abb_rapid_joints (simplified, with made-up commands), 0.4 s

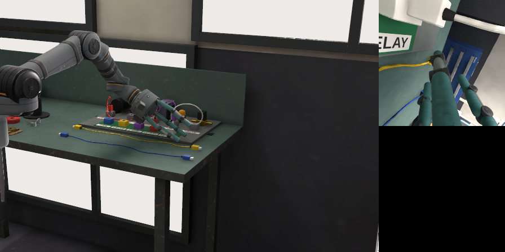R joints 64 -58 65 75 -97 72 -35, 593 -444 57, 5 -87 -50, 88 -20 44, 60. Torso joints 747. Base. Camera -859 -1101 555, 88 38 -29, 41 -91 3
MoveAbsJ [63.9,-57.9,65.3,75.5,-96.7,72.3,-35.2], v10, fine, tool0;
g_MoveTo 59.8;
Set_torso [746.8];
Set_base [0.0,0.0,0.0];

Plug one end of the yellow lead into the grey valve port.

MoveAbsJ [64.1,-58.0,65.7,75.5,-96.8,71.7,-34.6], v20, fine, tool0;
